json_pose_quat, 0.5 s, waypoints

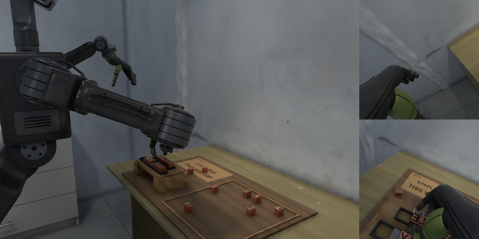R 439 -9 107, 2 33 -94, 100 4 4, 18, tips 15 24 124, 15 70 126, 7 43 73, -10 41 65, -22 40 59. L 462 419 354, -1 0 -100, -100 -9 1, 96, tips 15 12 123, 21 -106 124, 4 -106 125, -13 -107 122, -28 -104 102. Base. Camera -33 -952 462, 50 84 -20, 86 -52 -1
{"right": {"position": [0.439, -0.009, 0.107], "rotation": [0.108, -0.681, -0.712, -0.131], "gripper": 0.018, "thumb": [0.015, 0.024, 0.124], "index": [0.015, 0.070, 0.126], "middle": [0.007, 0.043, 0.073], "ring": [-0.010, 0.041, 0.065], "little": [-0.022, 0.040, 0.059]}, "left": {"position": [0.462, 0.419, 0.354], "rotation": [0.002, 0.739, -0.673, -0.003], "gripper": 0.096, "thumb": [0.015, 0.012, 0.123], "index": [0.021, -0.106, 0.124], "middle": [0.004, -0.106, 0.125], "ring": [-0.013, -0.107, 0.122], "little": [-0.028, -0.104, 0.102]}, "base": [0.000, 0.000, 0.000]}

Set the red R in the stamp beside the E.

{"right": {"position": [0.477, -0.020, 0.114], "rotation": [0.053, -0.631, -0.770, -0.076], "gripper": 0.020, "thumb": [0.015, 0.022, 0.124], "index": [0.015, 0.071, 0.126], "middle": [0.007, 0.044, 0.074], "ring": [-0.010, 0.040, 0.065], "little": [-0.021, 0.039, 0.060]}}
